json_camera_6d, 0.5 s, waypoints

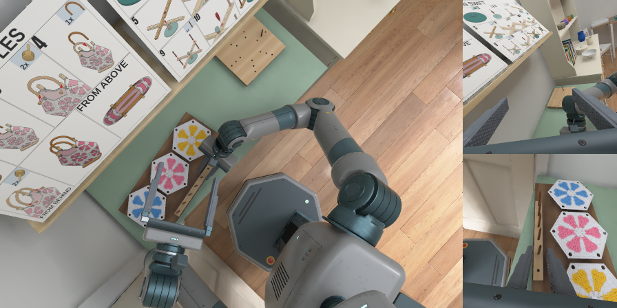R -101 72 1112, -40 51 76, -76 -65 4, 28. L -103 52 722, 19 -92 34, 93 28 25, 128. Camera 1201, -1 -5 -100
{"right": {"position": [-0.101, 0.072, 1.112], "rotation": [-0.516, 0.557, -0.651, -0.756, -0.653, 0.041], "gripper": 0.028}, "left": {"position": [-0.103, 0.052, 0.722], "rotation": [0.328, -0.265, -0.907, 0.926, 0.280, 0.253], "gripper": 0.128}}

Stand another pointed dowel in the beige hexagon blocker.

{"right": {"position": [-0.116, 0.089, 1.138], "rotation": [-0.512, 0.555, -0.655, -0.756, -0.654, 0.037], "gripper": 0.028}, "left": {"position": [-0.104, 0.053, 0.722], "rotation": [0.328, -0.264, -0.907, 0.926, 0.280, 0.254], "gripper": 0.128}}
